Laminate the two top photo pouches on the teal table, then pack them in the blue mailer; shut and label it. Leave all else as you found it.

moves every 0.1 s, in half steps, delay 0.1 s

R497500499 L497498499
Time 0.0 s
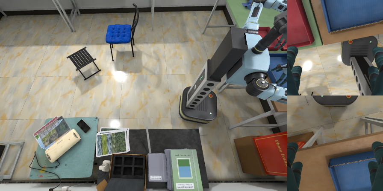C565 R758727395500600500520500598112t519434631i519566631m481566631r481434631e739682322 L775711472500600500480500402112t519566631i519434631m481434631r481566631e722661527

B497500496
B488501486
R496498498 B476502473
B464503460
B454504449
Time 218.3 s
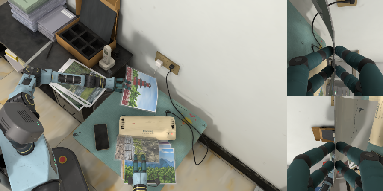C559 R523822361498514599500599486000t518493632i519509633m481506633r481491633e477799247 L509852477599516499516401493000t519506633i519491632m481490632r481505632e381824469

R500462500e502462501 L498462499e502462499
R500454500e502454501 L498454499e502454499
R498446499e502448501 L498446499e502448501
R498438499e500446500 L498438499e499444502
R498434499e498446499 L500432500e499442504
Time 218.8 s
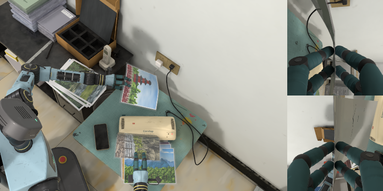C559 R523814361498514599500599486000t518493632i519509633m481506633r481491633e477789247 L509844477599516499516401493000t519506633i519491632m481490632r481505632e381815469

R498438499e500448500 L500436500e501444502
R498444499e500448500 L500444500e502446501
R498444499e500448500 L498444499e500446500
R498446499e502448501 L498448499e501448498
R498446499e502448501 L498446499e501448498
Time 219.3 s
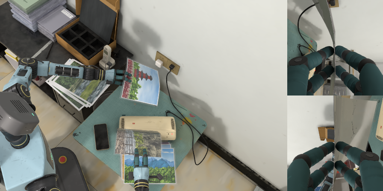C559 R523802361498514599500599486000t518493632i519509633m481506633r481491633e477778247 L509831477599516499516401493000t519506633i519491632m481490632r481505632e381803469

R501446498e502446501 L498446499e502446499
R501444498e502444501 L498442499e502444501
R498442499e502446501 L498442499e502444501
R498442499e500446500 L498444499e502446501
R498446499e500448500 L498446499e502448501
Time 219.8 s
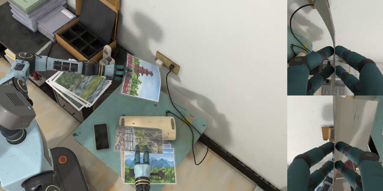C559 R523790361498514599500599486000t518493632i519509633m481506633r481491633e477766247 L509820477599516499516401493000t519506633i519491632m481490632r481505632e381792469

R498446499e502450501 L498446499e502448501
R498448499e502450501 L498446499e502450501
R498448499e500452500 L498446499e502450501
R498452499e502452501 L498450499e502452499
R498448499e500450500 L498448499e502450499
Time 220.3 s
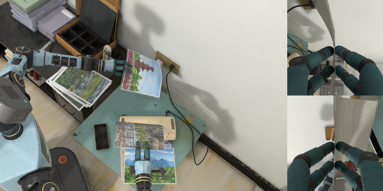C559 R523779361498514599500599486000t518493632i519509633m481506633r481491633e477756247 L509809478599516499516401493000t519506633i519491632m481490632r481505632e381781470

R498446499e502448501 L498446499e502448499
R498444499e502448501 L498446499e502446499
R498442499e502446501 L498442499e502444501
R498444499e502446501 L499444498e502446501
R498444499e502448501 L501444498e502448501
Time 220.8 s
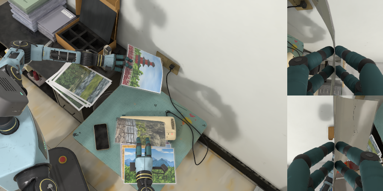C559 R523768361498514599500599486000t518493632i519509633m481506633r481491633e477745247 L509798478599516499516401493000t519506633i519491632m481490632r481505632e381770469

R499446498e500450500 L498446499e502450501
R499448498e500452500 L498448499e502450501
R498450499e502452501 L498448499e502450501
R498450499e501452502 L498450499e502450499
R498448499e501450502 L498448499e502448499
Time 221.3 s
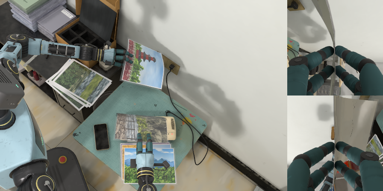C559 R523758361498514599500599486000t518493632i519509633m481506633r481491633e477734247 L509788477599516499516401493000t519506633i519491632m481490632r481505632e381760470

R498446499e502446501 L498446499e502446499
R498444499e502446501 L498444499e502446501
R498448499e502450501 L498446499e502448501
R498448499e502452501 L498448499e502450501
R498450499e502452501 L498450499e502452499
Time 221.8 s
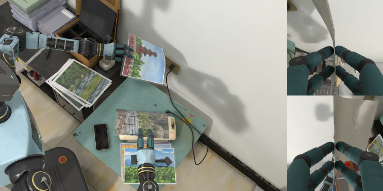C559 R523747361498514599500599486000t518493632i519509633m481506633r481491633e477723247 L509777478599516499516401493000t519506633i519491632m481490632r481505632e381749470

R498448499e502450501 L498448499e502450499
R498446499e502448501 L499444498e502448499
R499444498e500448500 L499444498e502446501
R499446498e500448500 L499446498e502446501
R498446499e502448501 L498446499e502446501
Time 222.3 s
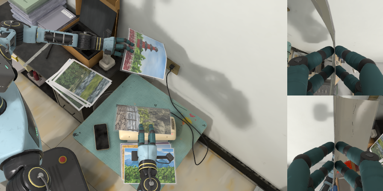C559 R523736361498514599500599486000t518493632i519509633m481506633r481491633e477712247 L509766477599516499516401493000t519506633i519491632m481490632r481505632e381738469

R498448499e502448501 L498448499e502448499
R498452499e501450502 L498452499e503450497
R498460499e501454502 L498460499e503456497
R498468499e501464502 L498466499e503464497
R498476499e502476501 L499476498e502476499
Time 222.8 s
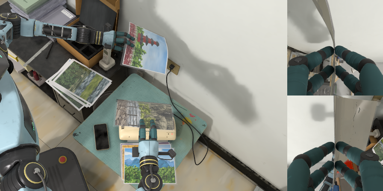C559 R523727361498514599500599486000t518493632i519509633m481506633r481491633e477702247 L509757478599516499516401493000t519506633i519491632m481490632r481505632e381728469

R498484499 L498484499e502486501
Le502494501
hold
hold
hold
